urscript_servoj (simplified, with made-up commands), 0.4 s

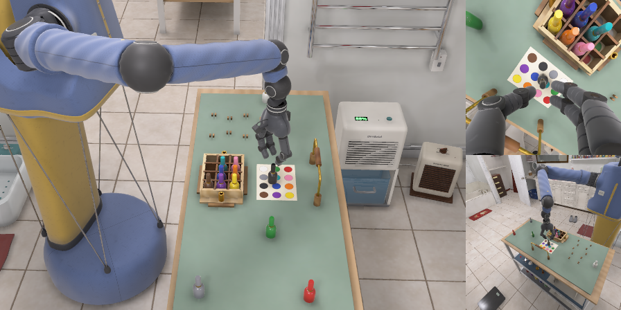R joints 110 27 -117 98 -70 14 19, 798 -117 124, 0 0 -100, -78 62 0, 26, tips 0 -25 177, 15 24 178, -15 23 178. Torso joints 692. Base. Camera 1114 -1448 1309, -24 71 -66, 95 32 0
servoj([1.9141, 0.4661, -2.0408, 1.7154, -1.2174, 0.2492, 0.3262])
rq_move(211)
set_thumb([0.000, -0.025, 0.177])
set_index([0.015, 0.024, 0.178])
set_middle([-0.015, 0.023, 0.178])
set_torso([0.692])
set_base([0.000, 0.000, 0.0000])

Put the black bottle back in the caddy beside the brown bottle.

servoj([1.9022, 0.4653, -2.0401, 1.7092, -1.2092, 0.2347, 0.3408])
set_middle([-0.015, 0.022, 0.178])
set_base([0.000, 0.000, 0.0001])
